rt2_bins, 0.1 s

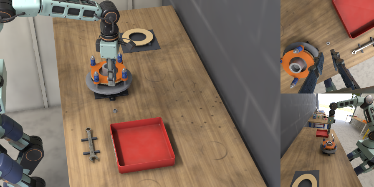R 523 -152 162, 0 1 -100, -28 -96 -1, 26. Base. Camera 363 -1563 1231, 14 76 -63, 98 -19 -1

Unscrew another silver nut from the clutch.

0 124 136 130 128 128 91 208 128 128 128
